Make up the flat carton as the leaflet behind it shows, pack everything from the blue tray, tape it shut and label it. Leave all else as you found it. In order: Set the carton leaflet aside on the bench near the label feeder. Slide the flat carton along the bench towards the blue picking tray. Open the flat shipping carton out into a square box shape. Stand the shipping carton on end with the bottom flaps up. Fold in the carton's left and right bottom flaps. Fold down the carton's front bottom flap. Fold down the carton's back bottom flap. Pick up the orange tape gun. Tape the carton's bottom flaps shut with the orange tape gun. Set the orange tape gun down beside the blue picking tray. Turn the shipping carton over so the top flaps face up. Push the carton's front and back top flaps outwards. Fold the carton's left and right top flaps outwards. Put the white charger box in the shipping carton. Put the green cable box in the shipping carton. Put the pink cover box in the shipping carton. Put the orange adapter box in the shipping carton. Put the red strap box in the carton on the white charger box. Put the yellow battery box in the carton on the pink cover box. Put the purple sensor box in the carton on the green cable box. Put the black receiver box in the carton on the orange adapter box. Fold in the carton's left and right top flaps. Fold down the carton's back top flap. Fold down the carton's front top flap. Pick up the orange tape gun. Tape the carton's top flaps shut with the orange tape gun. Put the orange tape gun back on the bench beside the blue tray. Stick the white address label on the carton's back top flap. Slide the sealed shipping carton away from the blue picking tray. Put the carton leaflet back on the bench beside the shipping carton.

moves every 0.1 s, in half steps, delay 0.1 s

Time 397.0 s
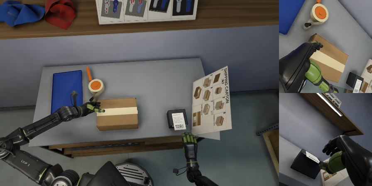C564 R572786319492548587496413548028t515525624i521568625m504569625r488569622l472571609e610732223 L449752351592539508536428441096t515526615i521380615m504379616r488379613l472384593e354711286

R495520551
R496504545
R495500537
R497498521
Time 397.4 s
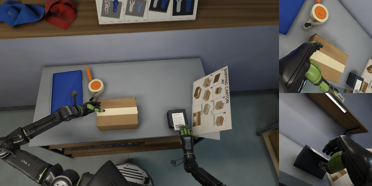C564 R571789329492548587496413548028t515525624i521568625m504569625r488569622l472571609e608739228 L449752352592539508536428441096t515526615i521380615m504379616r488379613l472384593e354711286

hold
hold
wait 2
Rt500505500i500497500m500495500r500495500l500495500
hold
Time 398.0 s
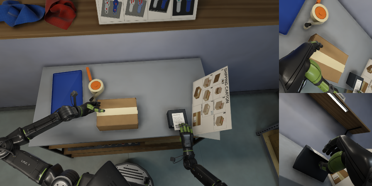C564 R571789331492549587496413548028t515525624i521568625m504569625r488569622l472571609e608739229 L449752352592539508536428441096t515526615i521380615m504379616r488379613l472384593e354711286

Rt500505500i500497501m500495500r500494500l500495500
Rt500504500i500497501m500495500r500494500l501494500
Rt500504500i500496500m500495500r500494500l501494500
Rt499504500i500493500m500495500r500494500l500494500
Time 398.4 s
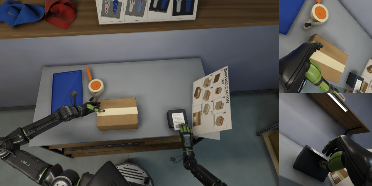C564 R571789331492549587496413548017t516531624i521565626m504562626r488561622l472564609e608739229 L449752352592539508536428441096t515526615i521380615m504379616r488379613l472384593e354711286

Rt499504500i500493500m500495500r500494500l500494500
Rt500504500i500494500m500495500r500494500l500495500
Rt500504500i500493500m500494500r500494500l500494500
Rt500505500i500493500m500494500
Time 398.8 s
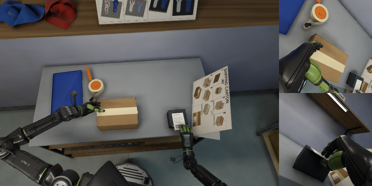C564 R571789331492549587496413548005t515536624i521557626m504556626r488554622l472557609e608739229 L449752352592539508536428441096t515526615i521380615m504379616r488379613l472384593e354711286

Rt500505500m500499500
Rt500506500i500498499m500500499
Rt501505498i500494498m500496498r500498499l500495500
Rt501508497i500492497m500494498r500497499
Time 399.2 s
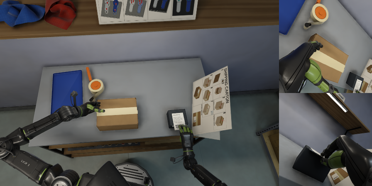C564 R571789331492548587496412548002t515538625i521554627m504555626r487552622l472553609e608739229 L449752351592539508536428441096t515526615i521380615m504379616r488379613l472384593e354711286

Rt501512495i499491497m500493498
Rm500496498
Rt501512496r501498499
Ri500493497r501497499
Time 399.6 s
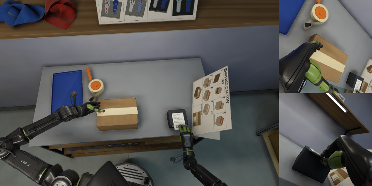C564 R571788331492548588496412548000t515539624i521552626m504552626r487551622l472548609e608739229 L448752351592539508536428441096t515526615i521380615m504379616r488379613l472384593e354711286

R500504498
Rr500498499
hold
hold
hold
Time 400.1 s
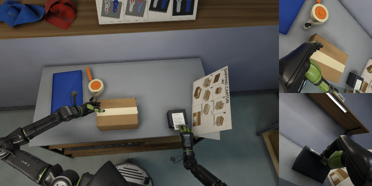C564 R571788331493548588496412548000t515539624i521551626m504552625r487550622l472548609e608739229 L449752351592539508536428441096t515526615i521380615m504379616r488379613l472384593e354711286

hold
R499488492
R500472486
R501458476
R501450467
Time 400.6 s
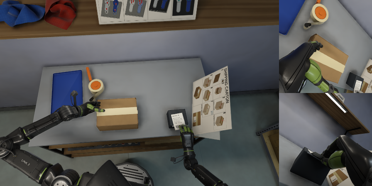C564 R571782328493549587496413548000t515540624i521549625m504552625r488549621l472548609e609735226 L449752352592539508536428441096t515526615i521380615m504379616r488379613l472384593e354711285

R501448465
R501450467
R501468480
hold
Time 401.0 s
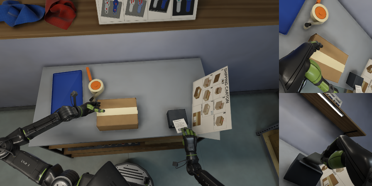C564 R572774322493549587496413549000t515540624i521549625m504552625r488549621l472548609e610726220 L449752351592539508536428441096t515526615i521380615m504379616r488379613l472384593e354711286

hold
hold
R507462505500506498500
R517426518495512495500
